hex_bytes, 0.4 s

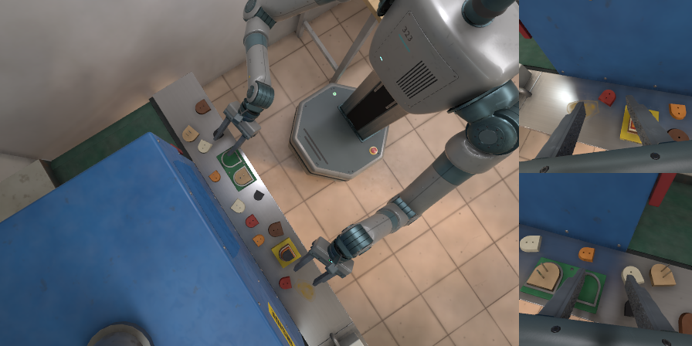R -123 1040 206, -52 72 -46, -66 1 75, 67. L 168 981 -249, -41 73 -55, -80 0 60, 68. Base. Camera 1143, 1 100 10, 100 -1 0

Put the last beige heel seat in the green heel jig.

877C6F8D88CD80471B7A88008047FD80080080077C800800800
